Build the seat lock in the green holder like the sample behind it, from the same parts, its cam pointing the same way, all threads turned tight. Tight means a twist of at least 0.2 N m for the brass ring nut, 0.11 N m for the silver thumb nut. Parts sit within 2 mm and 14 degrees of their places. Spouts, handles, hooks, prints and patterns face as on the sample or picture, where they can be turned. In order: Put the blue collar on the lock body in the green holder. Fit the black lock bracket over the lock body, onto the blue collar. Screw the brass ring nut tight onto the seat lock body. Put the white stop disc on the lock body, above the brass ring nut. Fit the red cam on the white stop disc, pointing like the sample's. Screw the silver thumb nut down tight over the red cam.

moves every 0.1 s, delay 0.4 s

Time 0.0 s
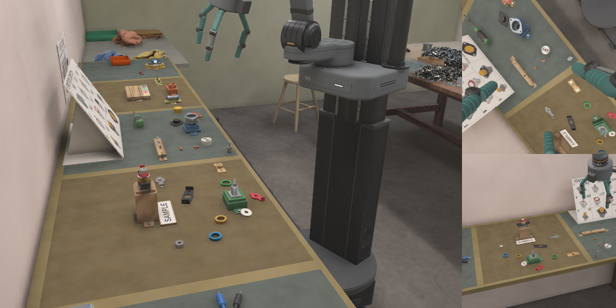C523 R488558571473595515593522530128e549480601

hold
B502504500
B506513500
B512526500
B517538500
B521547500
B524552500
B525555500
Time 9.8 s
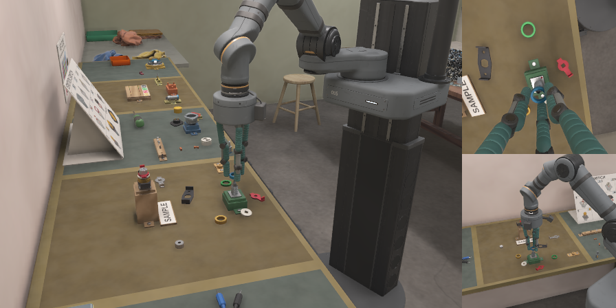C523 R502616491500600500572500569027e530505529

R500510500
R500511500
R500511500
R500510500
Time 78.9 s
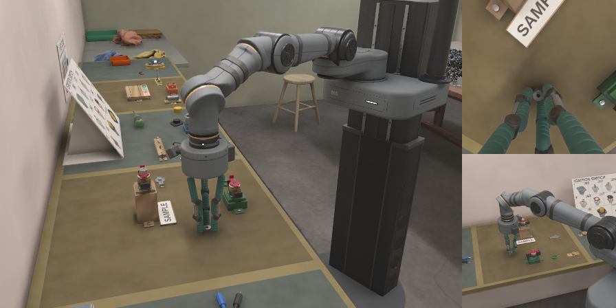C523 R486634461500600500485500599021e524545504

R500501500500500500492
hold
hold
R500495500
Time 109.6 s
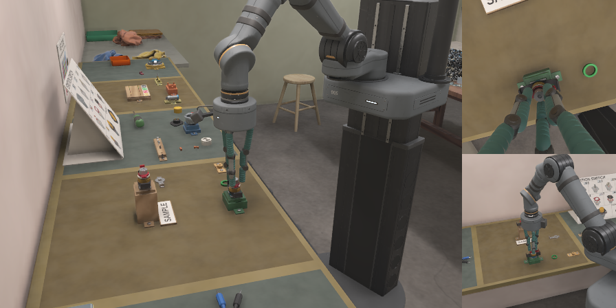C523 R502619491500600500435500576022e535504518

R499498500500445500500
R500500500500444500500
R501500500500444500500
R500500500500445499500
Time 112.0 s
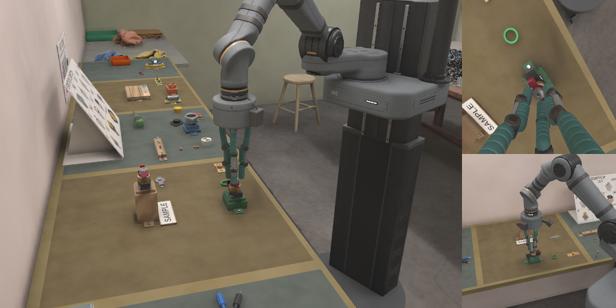C523 R502618491500600500586500551022e530505526

R500502500500489500500
hold
R500501500500500500500
hold
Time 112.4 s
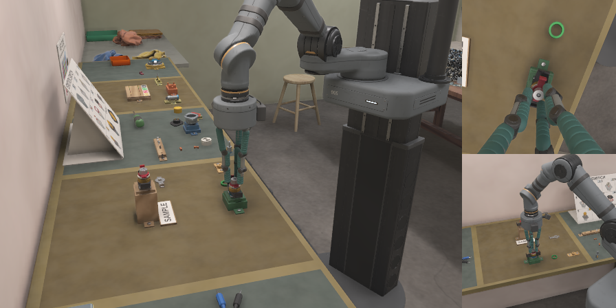C523 R502619491500600500521500598021e530506527

R500501500500501500490
hold
hold
hold
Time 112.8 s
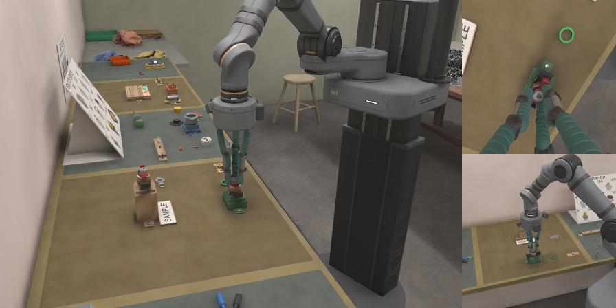C523 R502619491500600500511500599018e529507527

hold
R500501500500524500500
R500501500500547500500
R500501500500555500500
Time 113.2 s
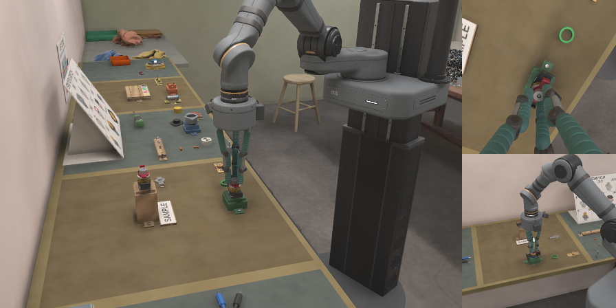C523 R502619491500600500511500599018e529507527

R500501500500555500500
R500501500500555500500
R500501500500555500500
R500501500501555500500
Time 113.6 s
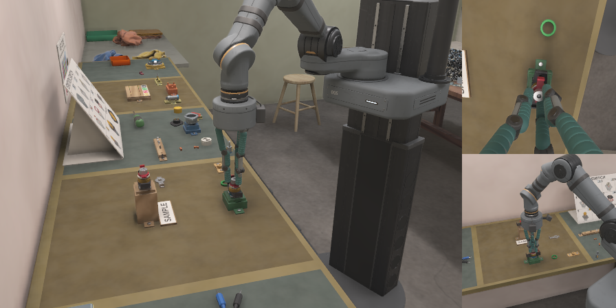C523 R502619491500600500544500590018e530506526

R500501500501555500500
R500501500500556500500
R500501500500556501500
R500501500500555500500
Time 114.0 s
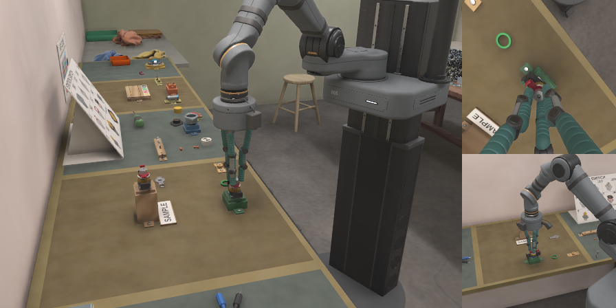C523 R502619491500600500599500517018e530505525

R500501500500555500500
R500501500500555500500
R500501500501555500500
R500501500501555500500
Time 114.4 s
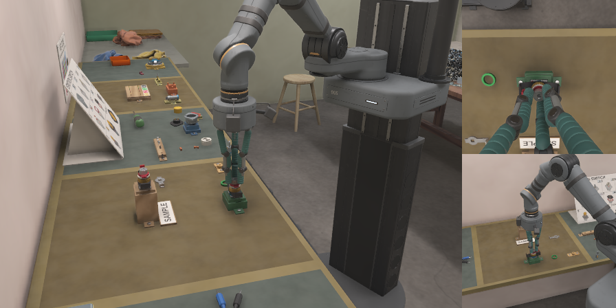C523 R502619491500600500578500438018e530505524

R501501500500555500500
R501501500500555500500
R500501500501555500500
R500501499501555500500
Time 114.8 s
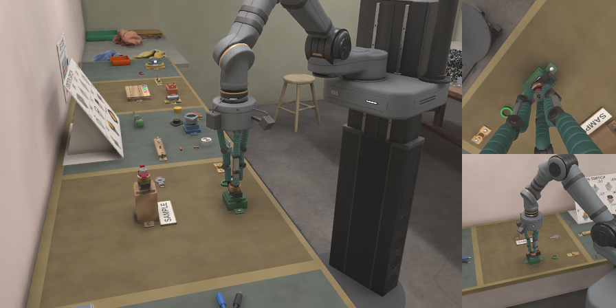C523 R502619491500600500507500400018e531504522

R501501500500555500500e500501499
R501501500500556500500
R500501500500556500500
R501501499501555500500
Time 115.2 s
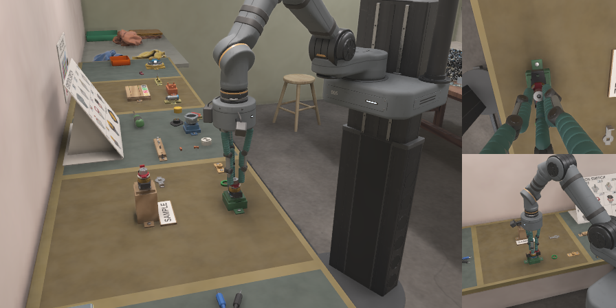C523 R502619491500600500431500428018e532504521

R501501499501555500500
R500501500500555500500
R500501500500551500500
R501501499501532500500
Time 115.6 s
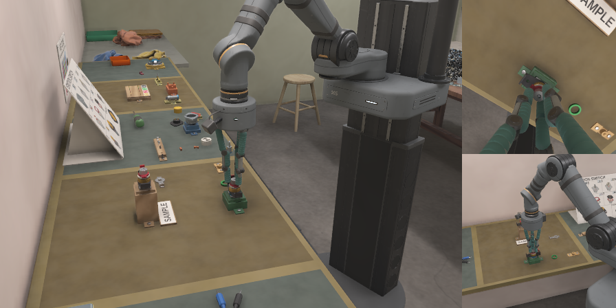C523 R502619491500600500400500504018e533504520

hold
hold
hold
R500501500500500499510
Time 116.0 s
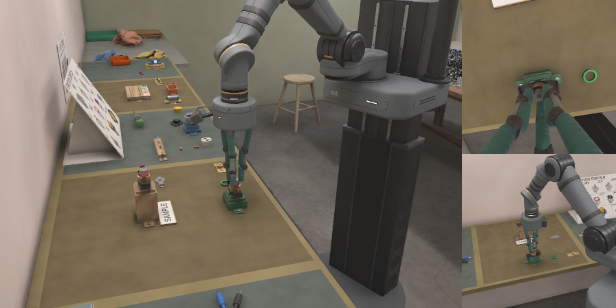C523 R502619491500600500431500572018e534504519

R500501500500500499504
hold
R500500500
R500499500500487500500
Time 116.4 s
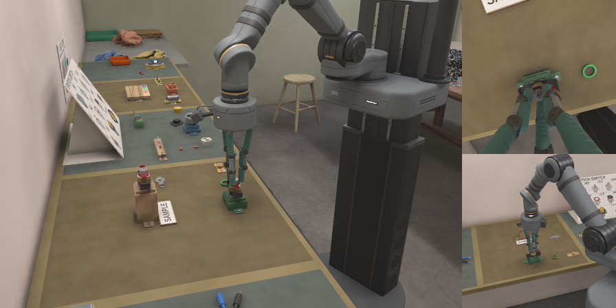C523 R502619491500600500434499575018e535504518

R500496500500464500500
R500495500499449500500
R500497500499444500500
R500499501500443500500
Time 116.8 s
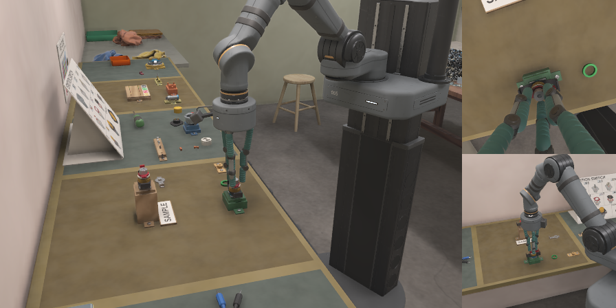C523 R502619491500600500432500573022e534504518

R499500500500443500500
R499500500500444499500
R500500500500444499500
R500500500500443499500
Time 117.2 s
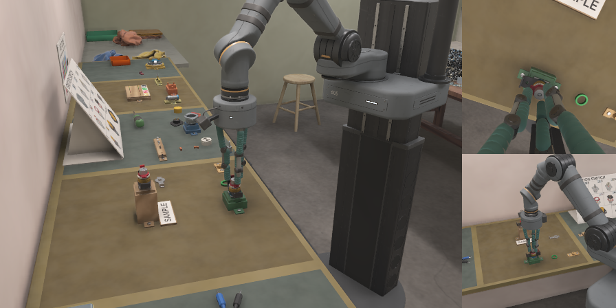C523 R502618491500600500400500507022e534503520

R500500500499443500500
R500500500499444500500
R500500500500444499500
R500502500500443499500
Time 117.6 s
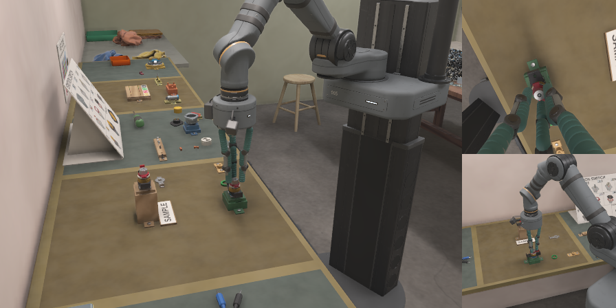C523 R502618491500600501430500429022e533503521

R500505500500443500500
R500505500500456500489
R500502500500479499500
hold
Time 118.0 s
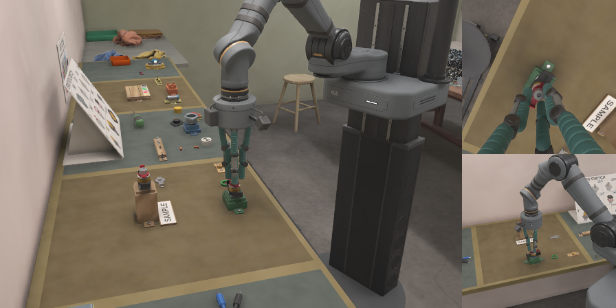C523 R502618491500600500508500400022e532504522

hold
hold
R500500500500501500492
hold
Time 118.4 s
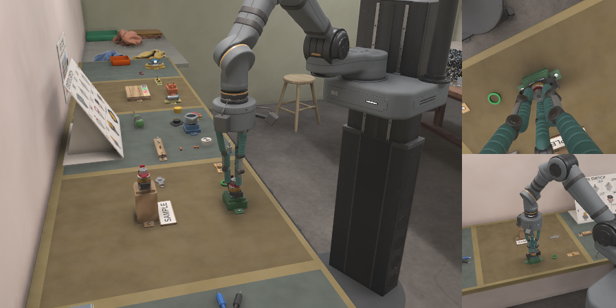C523 R502619491500600500556500417018e531505523

hold
R500500500500520501500
R500500500500541501500
R500500500500549500500
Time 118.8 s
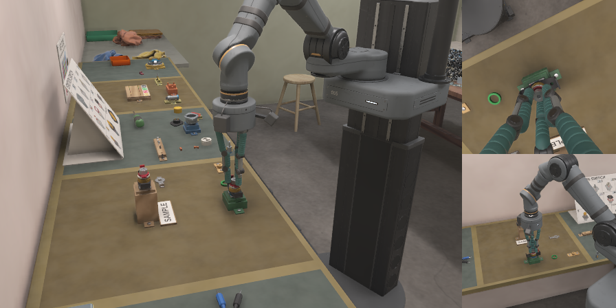C523 R502619491500600500555500416017e531505523

R500500500500549500500
R500500500500549500500
R500500500500549501500
R500500500500492500500
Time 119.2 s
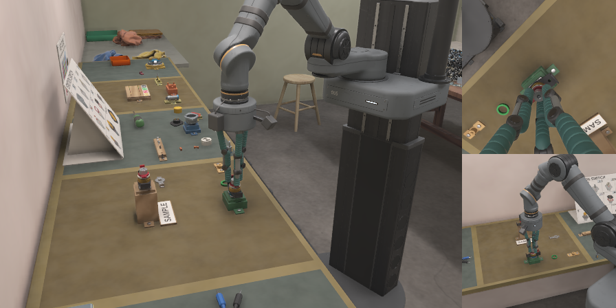C523 R502619491500600500518500402017e531504522

hold
R500500500
R500500500500499500500
hold
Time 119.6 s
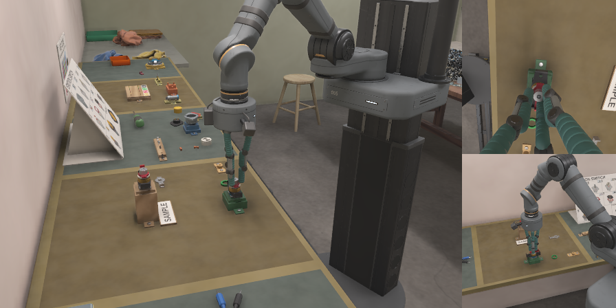C523 R502619491500600500457500410018e532504521

R500500500500501500500
R500500500500510500500
R500500500500518500500
R500500500500514500500
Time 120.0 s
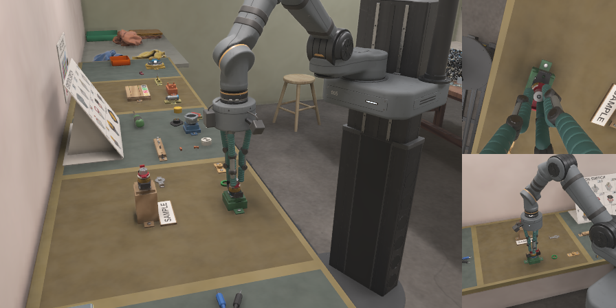C523 R502619491500600500479500402018e531504522

hold
hold
R500500500500501500510
R500500500500501500504
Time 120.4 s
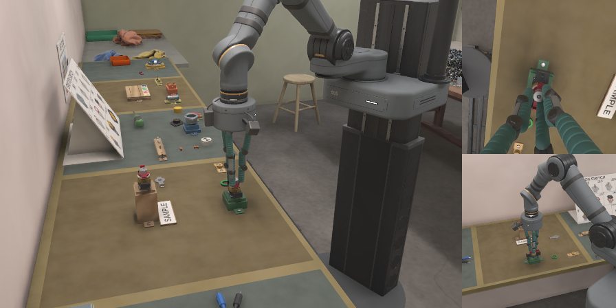C523 R502619491500600500464500407018e531504522

hold
hold
R500499500
R500493500
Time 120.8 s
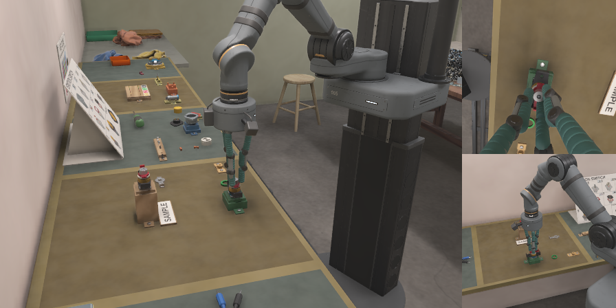C523 R502619491500600500462500407020e532504521

R500485500500500500538
R502473502
R504465504
R510466509
R515471514
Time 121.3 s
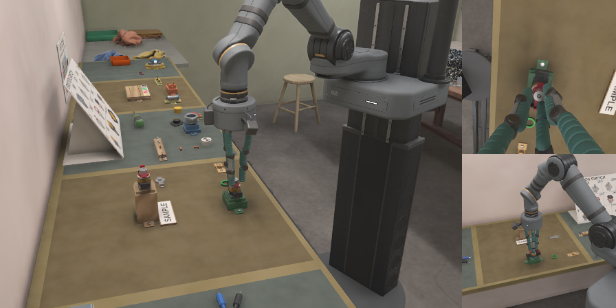C523 R502618491500600500462500408022e532504522

R516479515
R515486514
R511491510
R507494506
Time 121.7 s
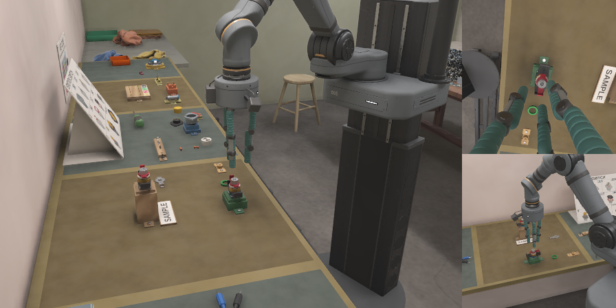C523 R504605493500600499462499408042e538496528

R504498503
hold
hold
hold
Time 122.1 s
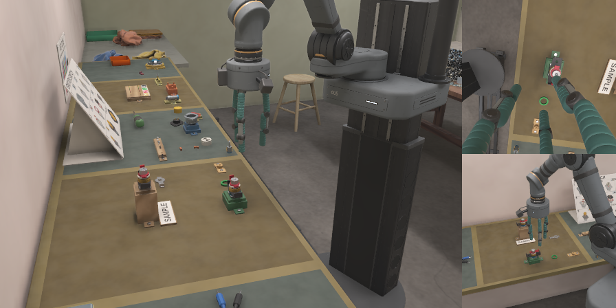C523 R510597499500600499462499408060e544490534

hold
hold
hold
hold
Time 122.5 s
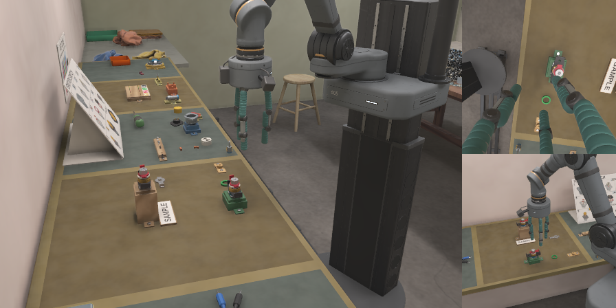C523 R511597500500600500462500408060e545489535

hold
hold
hold
hold
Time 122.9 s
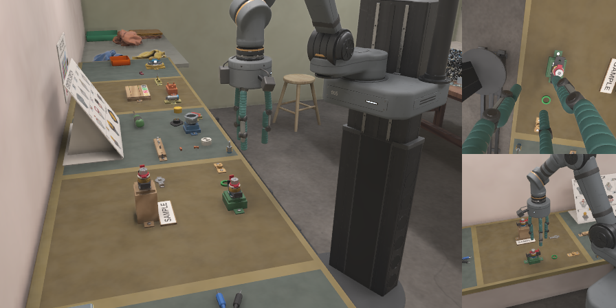C523 R511597499500600500462500408060e545489534

hold
hold
hold
hold
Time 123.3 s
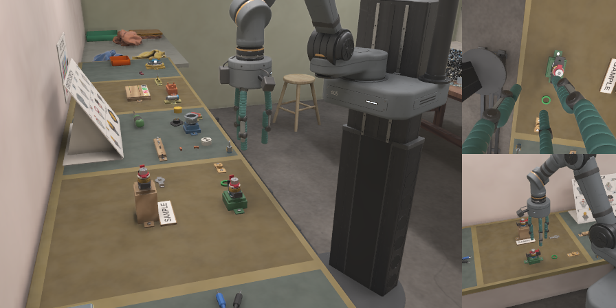C523 R511597499500600500462500408060e545489534

done
